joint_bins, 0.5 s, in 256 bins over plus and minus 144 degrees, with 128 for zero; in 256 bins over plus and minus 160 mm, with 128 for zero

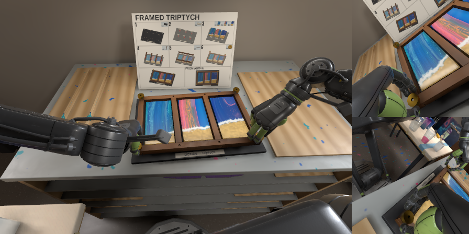R joints 111 91 -118 110 -55 80 93, 302 -361 53, -1 0 -100, -19 98 0, 26, tips 15 27 124, 24 66 125, 6 68 126, -10 40 60, -21 39 54. L joints 104 23 -112 132 50 -78 110, 372 23 53, 0 -1 -100, -99 15 -1, 25, tips 15 -27 124, 24 -67 125, 6 -67 125, -10 -41 56, -22 -42 51. Torso joints 380. Base. Head -16 50. Camera 95 -23 495, 62 -17 -77, -27 -96 0

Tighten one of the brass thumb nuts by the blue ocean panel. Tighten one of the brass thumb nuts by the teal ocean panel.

127 115 125 124 127 142 100 53 128 131 128 128 124 128 128 125 128 128 129 132 128 129 131 125 116 133 117 146 108 159 14 129 118 126 127 133 126 128 132 127 128 128 132 129 129 131 128 128 128 128 128 128
